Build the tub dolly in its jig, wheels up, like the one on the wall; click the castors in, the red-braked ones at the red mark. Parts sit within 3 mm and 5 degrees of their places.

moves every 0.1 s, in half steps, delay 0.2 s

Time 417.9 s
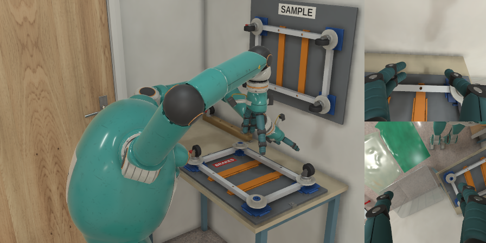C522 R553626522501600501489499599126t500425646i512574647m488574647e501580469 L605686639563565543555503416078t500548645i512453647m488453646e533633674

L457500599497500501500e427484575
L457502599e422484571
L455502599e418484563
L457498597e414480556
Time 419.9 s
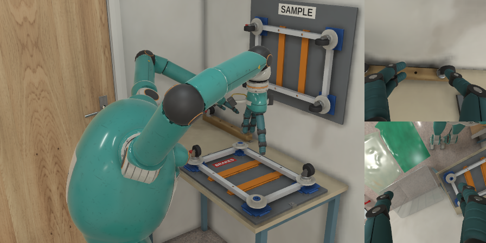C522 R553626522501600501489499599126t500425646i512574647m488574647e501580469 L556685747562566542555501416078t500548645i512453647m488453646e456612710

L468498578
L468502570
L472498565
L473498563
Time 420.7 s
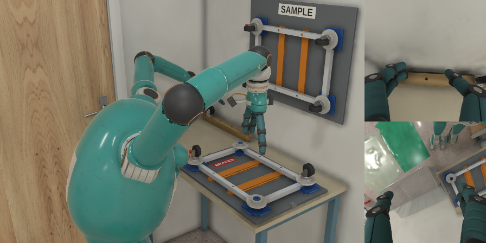C522 R553626522501600501489499599126t500425646i512574647m488574647e501580469 L542685779562566541555500416078t500548645i512453647m488453646e455613710

L474510559
L480526546
L486538535
L491538522
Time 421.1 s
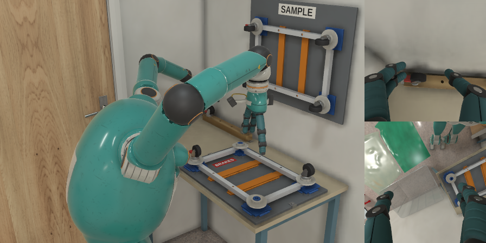C522 R553626522501600501489499599126t500425646i512574647m488574647e501580469 L536687792562567541556500417078t500548645i512453647m488453646e460617712

L496534507
L500520500
L500506500
hold
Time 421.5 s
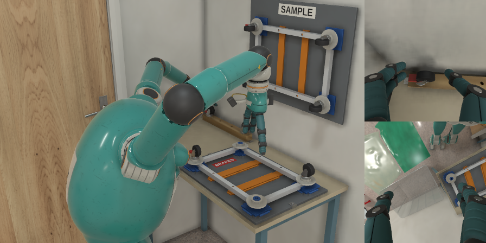C522 R553626522501600501489499599126t500425646i512574647m488574647e501580469 L534695796562567541555500417078t500548645i512453647m488453646e468621712

hold
hold
L501512498503502499500t500492500i500507500m500508500
L501524496t500487500i500511500m500512500
L499530497503500499500i500511500m500512500
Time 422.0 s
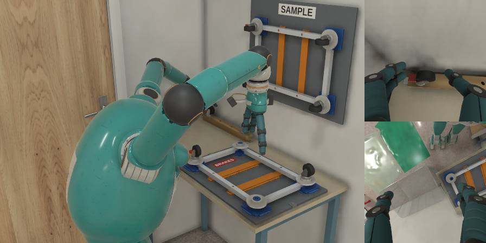C522 R553626522501600501489499599126t500425646i512574647m488574647e501580469 L534695796562567541555500417078t500548645i512453647m488453646e468622712

L499530497t500489500i500512500m500512500
L499528497t500488500i500512500m500512500
L499526497t500494499i500505499m500504499
L497522501t500478493i500517495m500517496
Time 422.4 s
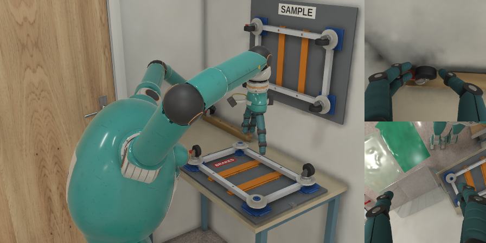C522 R553626522501600501489499599126t500425646i512574647m488574647e501580469 L534701795563566542555501416050t500534646i512466647m488467647e469624713

L497514501t500463483i500528490m500529490
Lt500456476i500534486m500536486
hold
L499502502t500458478
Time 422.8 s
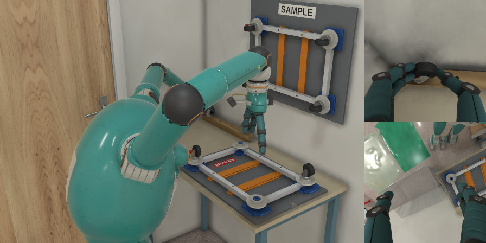C522 R553626521501600501489499599126t500425646i512574647m488574647e501580469 L534703795563565542555501416039t500529645i512473646m488472646e468628714

L499488502t500459479i500532487m500534487
L499470502m500533487
L501450503t500462481m500529488
L503440499t500464483i500531488m500528489
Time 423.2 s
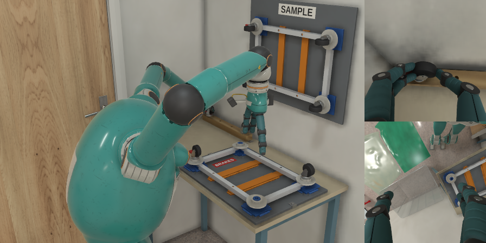C522 R553626522501600501489499599126t500425646i512574647m488574647e501580469 L534702795562566542555501416036t500527644i512473646m488474646e467627713

L505436485t500465484i500530489m500527490
L510444463t500466485i500529489
L518464434t500467485m500526490
L525484413t500468486i500529490m500526491
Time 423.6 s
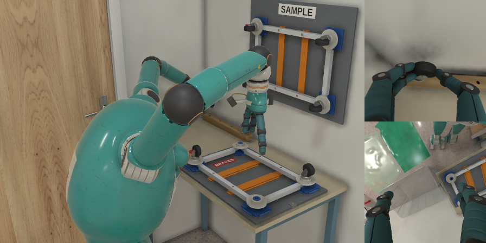C522 R553626522501600501489499599126t500425646i512574647m488574647e501580469 L535690793562566542555501417037t500527644i512472646m488474646e463620712

L525494420i500528490m500525491
L520498435t500469487
L518498441
L518498439498500499500t500470488i500527491m500524492
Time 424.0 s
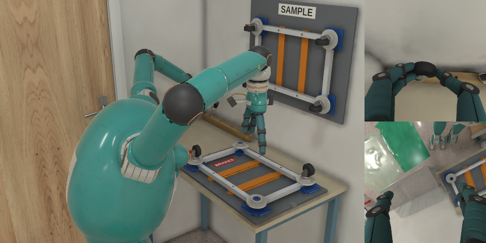C522 R553626522501600501489499599126t500425646i512574647m488574647e501580469 L539687776562565543555502417037t500527644i512472646m488474646e456610709

L521498429e532454475
L522500421m500523492
L525498413t500471489
L528496402
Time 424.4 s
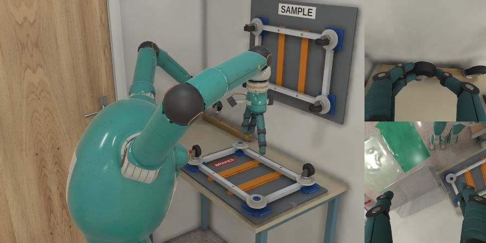C522 R553626522501600501489499599126t500425646i512574647m488574647e501580469 L544686762563566542555501416037t500527644i512472646m488474646e461601705

L530498396t500473489i500526491m500522492
L531500394
L533500393497500501500t500474490i500525491e548468457
L533498393i500524492m500521493e536478468
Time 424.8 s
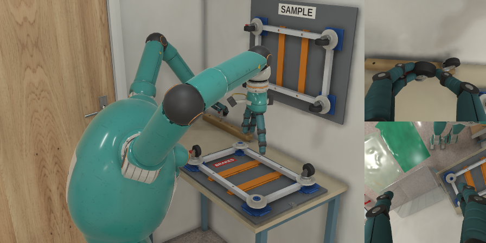C522 R553626522501600501489499599126t500425646i512574647m488574647e501580469 L550686740563566542555501416037t500527644i512472646m488474646e471590696

L531498394e527486475
L531498394498502499500t500475491e523492482
L529502394e522502490
L533496395e522508497
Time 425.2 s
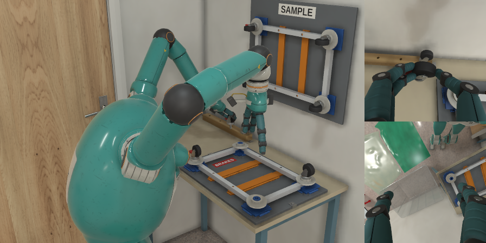C522 R553626522501600501489499599126t500425646i512574647m488574647e501580469 L557686717562566541555501416037t500527644i512472646m488474646e480584688

L528498402e525514500
L524500415e525518502
L518506441e524522504
L510516470e518524510
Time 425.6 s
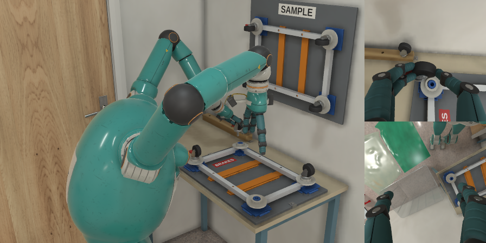C522 R553626522501600501489499599126t500425646i512574647m488574647e501580469 L563686695563566541554500416037t500527644i512472646m488474646e485586687

L504514489e512520508
L501510498e504510506
Le499502502
hold
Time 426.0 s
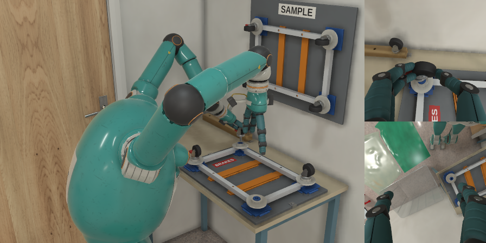C522 R553626522501600501489499599126t500425646i512574647m488574647e501580469 L565689689563566541554500416037t500527644i512472646m488474646e490590688

L501498498
hold
hold
L498500499501500503500e503502499
L499498491505498504500e508500494
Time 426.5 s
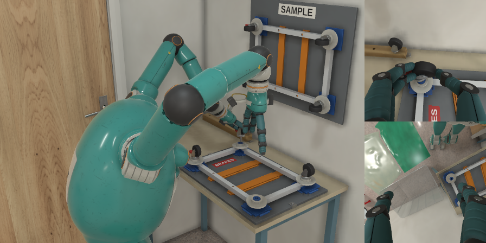C522 R553626522501600501489499599126t500425646i512574647m488574647e501580469 L565689688563566540554500416037t500527644i512472646m488474646e490590688

L501500485507498504500t500476492i500523492m500520493e516500489
L500512487505500504500e518510496
L500520494e515518507
L498526499e513524511
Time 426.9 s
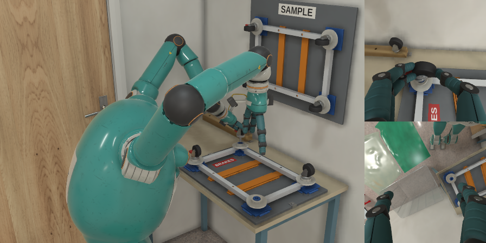C522 R553626522501600501489499599126t500425646i512574647m488574647e501580469 L565689686561567543554504416037t500527644i512472646m488474646e492590687

L497526501e508524513
L500524500e509524511
L500522500e510522508
L499520502e508522509
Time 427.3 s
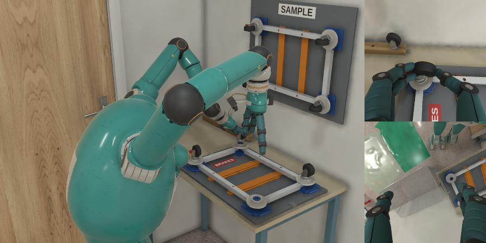C522 R553626522501600501489499599126t500425646i512574647m488574647e501580469 L565695686561567543554505416037t500527645i512472646m488474646e495595688

L499524502e507524511
L497522501e506520508
L497528501e508522507
L497528501t500473489i500522493e509520503
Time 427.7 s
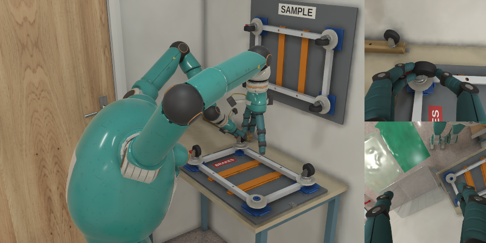C522 R553626522501600501489499599126t500425646i512574647m488574647e501580469 L565698686562565543554504416037t500527645i512472646m488474646e496599690

L497524503e506512502
L497516503t500471488i500525492m500523493e498510506
L497506503t500470487i500527491m500524492e487508513
L497496503m500525491e480504516
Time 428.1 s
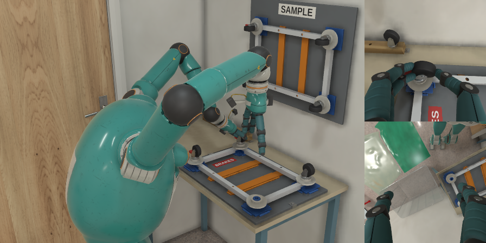C522 R553626521501600501489499599126t500425646i512574647m488574647e501580469 L565698686562565544554505416037t500526644i512471646m488473646e496601691

L497490503e480504515
L497490501e486500510
L499492502
hold
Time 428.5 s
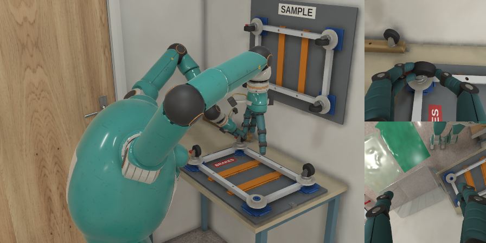C522 R553626522501600501489499599126t500425646i512574647m488574647e501580469 L565697686561567543554504416037t500526644i512471646m488473646e493602694

hold
hold
L499504502t500477491i500520494m500518494
L499506502t500492498i500507499m500506499
L499506502t500501500i500499500m500499500
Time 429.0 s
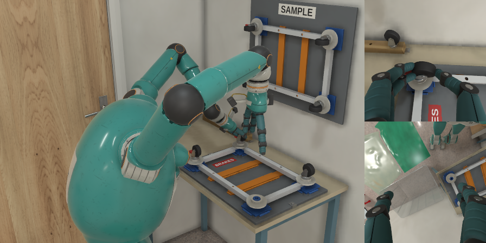C522 R553626522501600501489499599126t500425646i512574647m488574647e501580469 L565697686561567543554504416037t500526644i512471646m488473646e492602695

L499506504t500502500i500498500m500498500
Lt500503500i500497500m500496500
L499500502t500503500i500495500m500494500
Lt500513500i500488500m500485500
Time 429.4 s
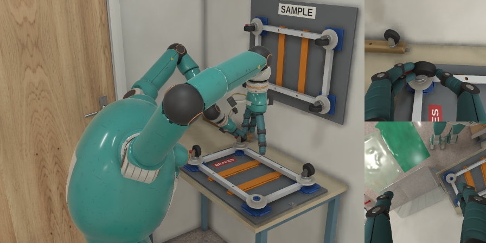C522 R553626522501600501489499599126t500425646i512574647m488574647e501580469 L565698686561566543554504416040t500529644i512470646m488473646e493602694

L500496500t500518500i500488500m500486500
L500486500t500513501
L500472500t500505501m500495500
L501466511
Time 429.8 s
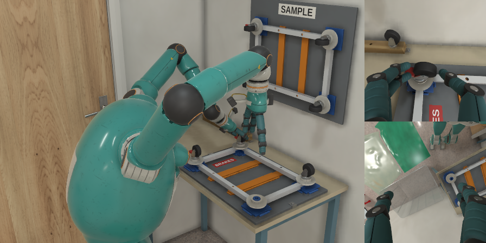C522 R553626522501600501489499599126t500425646i512574647m488574647e501580469 L565697686561567543554504416062t500540645i512461646m488461646e492602695

L503470528500498500500
L506484557500496500500
L510498579498496499500e458522530
L512504592498494499500e458526532
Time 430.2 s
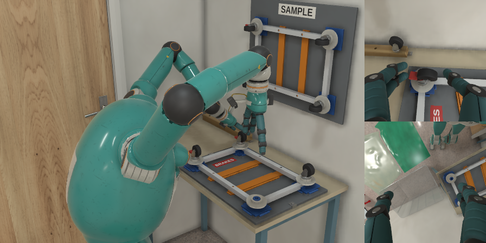C522 R553626522501600501489499599126t500425646i512574647m488574647e501580469 L565691689561566543555504416071t500545645i512457646m488457646e487600697

L510506598498494499500e467520523
L510506598499494497500e485500506
L512506597499494497500e508484490
L513504595499494497500e521480482
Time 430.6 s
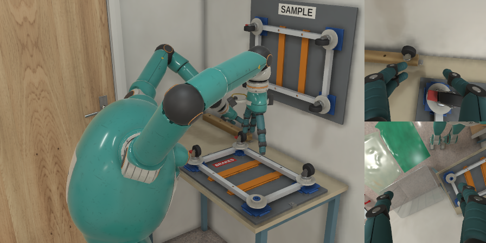C522 R553626522501600501489499599126t500425646i512574647m488574647e501580469 L567691708559567545558503419071t500545645i512456646m488457646e478604703

L512504592498494499500e521490486
L508514578498496499500e518506496
L506520557e514516503
L503526530500498500500
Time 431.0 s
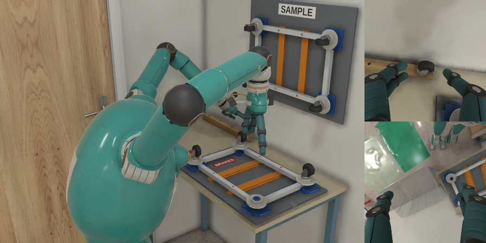C522 R553626522501600501489499599126t500425646i512574647m488574647e501580469 L570692729558567546561501421071t500545645i512456646m488457646e482602700

L500524513
L499514502
hold
hold
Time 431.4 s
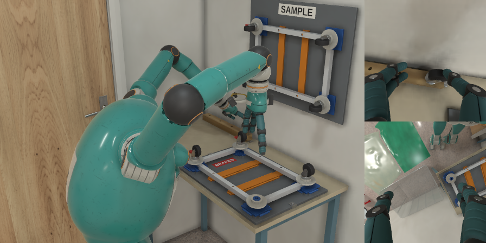C522 R553626522501600501489499599126t500425646i512574647m488574647e501580469 L571697737558567546562500422071t500545645i512456646m488457646e485605701

hold
hold
L503490499t500504500i500496500m500496500
L503480497500502500500e498484493
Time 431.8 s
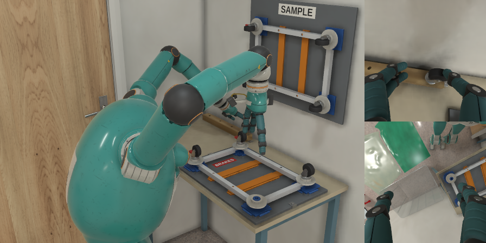C522 R553626522501600501489499599126t500425646i512574647m488574647e501580469 L571698737558567546562500422071t500545645i512456646m488457646e485606701

L511478487501506498500i500497500e507478485
L520482479500510500500t500501500e511482485
L523492476500512500500e511494491
L523502476500510500500e512502496
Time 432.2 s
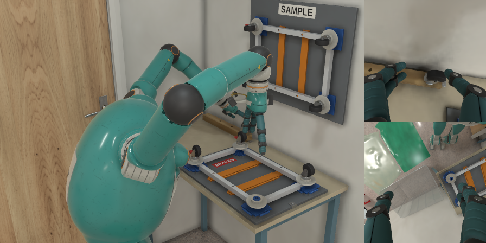C522 R553626522501600501489499599126t500425646i512574647m488574647e501580469 L572694736559567545561500421078t500548646i512453646m488453646e485603699

L516510484500508500500
L506514494
L501512498
hold
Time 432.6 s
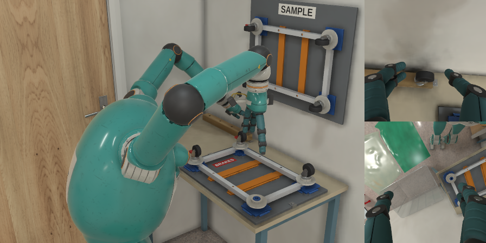C522 R553626522501600501489499599126t500425646i512574647m488574647e501580469 L576694731562567541555500416078t500548646i512453646m488453646e487603698

hold
hold
hold
L500510500500502500500t500491500i500509500m500509500
L497522501503502499500t500488500i500512500m500513500
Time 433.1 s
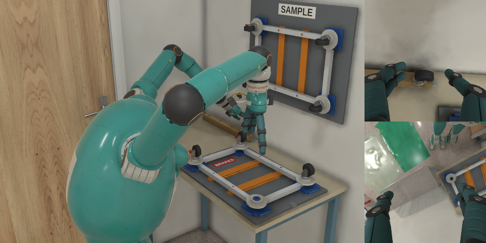C522 R553626522501600501489499599126t500425646i512574647m488574647e501580469 L576696731562567540554500416078t500548646i512453646m488453646e488604698

L497530503503502499500t500489500i500512500m500513500
L497532501t500489500i500512500m500512500
L500526500t500488500i500512500m500511500
L500520500t500495499i500504500m500504500
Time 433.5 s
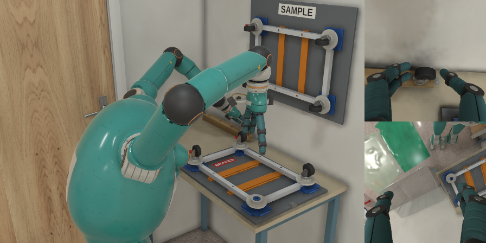C522 R553626522501600501489499599126t500425646i512574647m488574647e501580469 L576701731563566540553501415056t500537646i512464646m488465646e488607700

L500510500t500480494i500515497m500515497
Lt500465485i500526491m500528491
Lt500456476i500534485m500536485
Lt500458478i500532487m500535486
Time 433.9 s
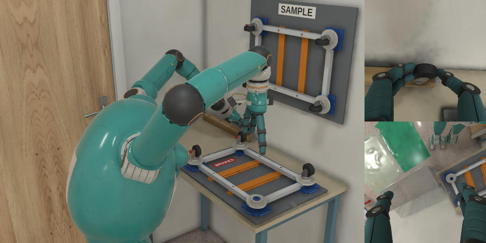C522 R553626522501600501489499599126t500425646i512574647m488574647e501580469 L576704731564566540553500415041t500530645i512473646m488471646e489610700

L499488502t500458478i500532487m500535486
L500470500t500460480i500531488
L500454500m500534486
L497446497t500461481i500530488m500534487e476466496
L485438493499502502500m500533487e469454492
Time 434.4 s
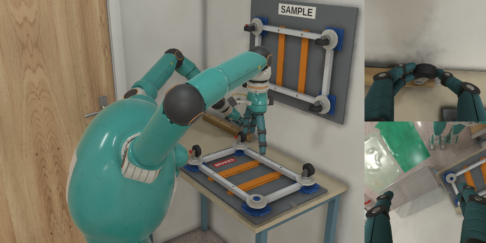C522 R553626522501600501489499599126t500425646i512574647m488574647e501580469 L576701731563566540553500415039t500529644i512474646m488472646e488608700

L472436491497506503500t500462482i500529489e469438479
L449450487496510505500e462434475
L427468486496512507500e451440477
L410476485495514509500e439446480
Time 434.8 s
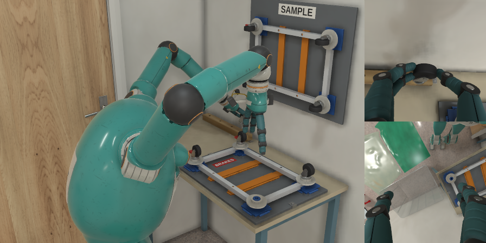C522 R553626522501600501489499599126t500425646i512574647m488574647e501580469 L573688730564567538551500414039t500529644i512474646m488471646e482598698

L399480486496516511500e427454480
L394482484496518511500e418460479
L394484484494518513500
L396480482494518513500
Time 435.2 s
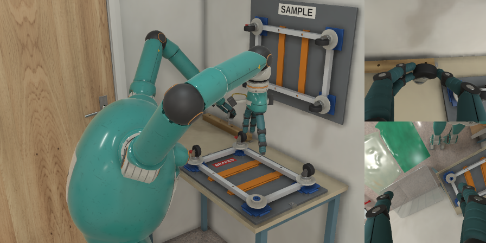C522 R553626522501600501489499599126t500425646i512574647m488574647e501580469 L554682727563572530542500409039t500529644i512474646m488471646e468586694

L401482482496516511500
L429486481497512509500
L466492482
L490496484501504504500e491494491
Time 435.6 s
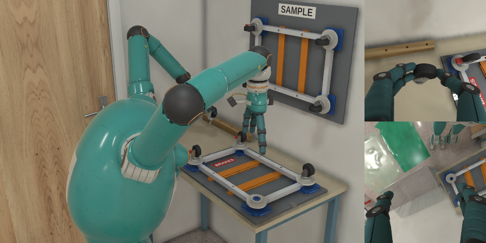C522 R553626522501600501489499599126t500425646i512574647m488574647e501580469 L531679723560578519531499405039t500529644i512474646m488471646e450580688

L497498484e486502497
L496496486499502502500e478506501
L495494484497502501500e474510502
L495494484497502501500e473512504
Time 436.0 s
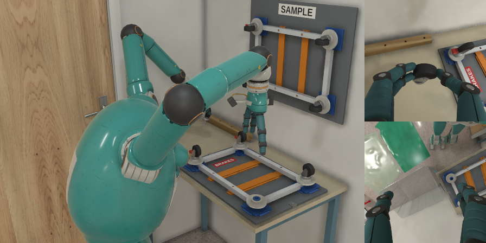C522 R553626522501600501489499599126t500425646i512574647m488574647e501580469 L527678719558580516527500404039t500529644i512474646m488471646e446579686

L497498482499502502500e480510504
L515498469501500503500e504498499
L530498455e527488494
L536498449500498500500e536486493
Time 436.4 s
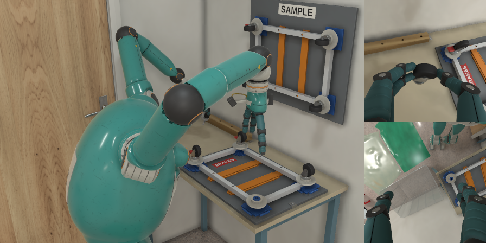C522 R553626522501600501489499599126t500425646i512574647m488574647e501580469 L525677716557581515526499403039t500529644i512474646m488471646e440581686

L539500446498496499500e528496505
L545502441498496499500e511524531
L549500440498496499500e503552556
L558500433500496500500e518566565
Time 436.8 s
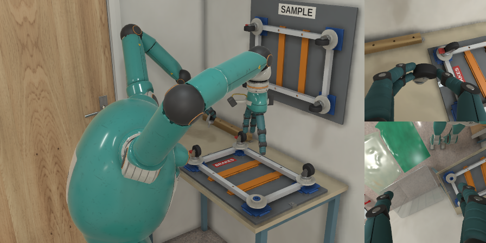C522 R553626522501600501489499599126t500425646i512574647m488574647e501580469 L533677705556581516527500404039t500529644i512474646m488471646e447579686

L566498421500494500500
L564500422500494500500t500463483
L559498431500496500500
L553500435500496500500
